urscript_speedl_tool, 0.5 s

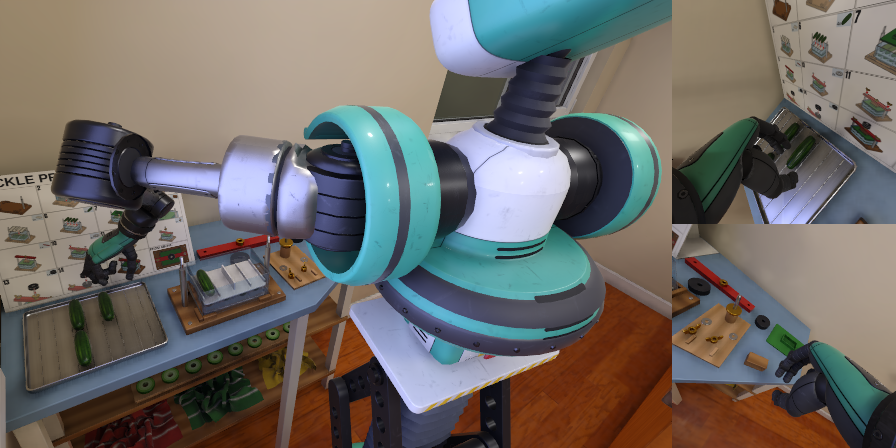R 175 565 912, 0 100 0, -58 0 81, 18, tips 15 30 125, 24 63 125, 6 63 126, -10 40 66, -21 39 60. L -409 615 662, 6 100 -1, 95 -5 32, 35, tips 15 -22 124, 24 -72 126, 6 -71 126, -10 -40 66, -21 -39 60. Base. Camera 718, 8 52 85, 99 -15 0

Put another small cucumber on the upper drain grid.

speedl(in_tool([0.000, 0.000, 0.000, 0.00, 0.00, 0.00]), a=5) # right
rq_move(208) # right
set_thumb([0.000, 0.000, 0.000]) # right
set_index([0.000, 0.000, 0.000]) # right
set_middle([0.000, 0.000, 0.000]) # right
set_ring([0.000, 0.000, 0.000]) # right
set_little([0.000, 0.000, 0.000]) # right
speedl(in_tool([0.004, -0.035, 0.042, 0.08, 0.07, -0.55]), a=5) # left
rq_move(163) # left
set_thumb([0.000, 0.000, 0.000]) # left
set_index([0.000, 0.000, 0.000]) # left
set_middle([0.000, 0.000, 0.000]) # left
set_ring([0.000, 0.000, 0.000]) # left
set_little([0.000, 0.000, 0.000]) # left
set_base([0.000, 0.000, 0.000])
